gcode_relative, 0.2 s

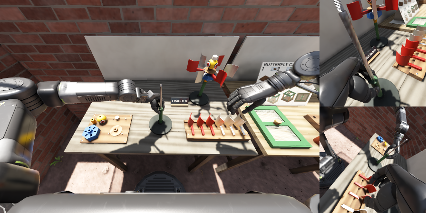R 345 -338 252, -1 0 -100, 1 100 0, 34, tips 15 22 124, 21 72 125, 4 71 125, -12 72 122, -28 74 109. L 428 -4 153, -22 -33 -92, -85 53 1, 15, tips 15 -32 124, 21 -62 126, 4 -60 125, -13 -54 122, -28 -56 109. Base. Head 0 50. Camera 70 -2 613, 64 0 -77, 0 -100 0

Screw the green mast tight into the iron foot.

T2 G91 G1 X1.0 Y0.0 Z0.2 A0.3 B-0.1 C-11.5 S0.2
